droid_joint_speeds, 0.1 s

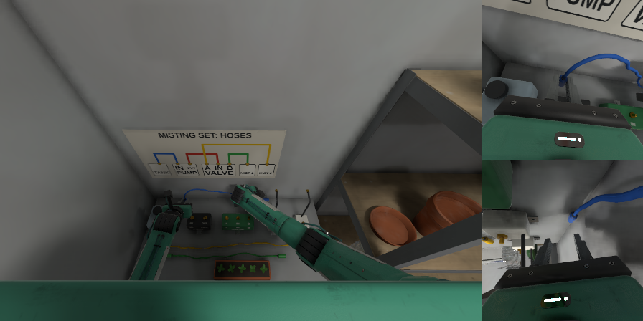R joints 30 -2 -54 50 -18 -91 -62, 594 -133 852, 26 -66 -70, 93 36 1, 46. L joints -12 10 -6 104 -2 -41 13, 539 263 940, 77 0 -64, 0 -100 0, 15. Torso joints 917. Base. Head 0 49. Camera 132 1 1705, 65 0 -76, 0 -100 0

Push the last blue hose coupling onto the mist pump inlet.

[0.00, 0.00, 0.00, 0.00, 0.00, 0.00, 0.00, 0.58, 0.00, 0.00, 0.00, 0.00, 0.00, 0.00, 0.00, 1.00, 0.000, 0.000, 0.000, 0.00, 0.00, 0.00]
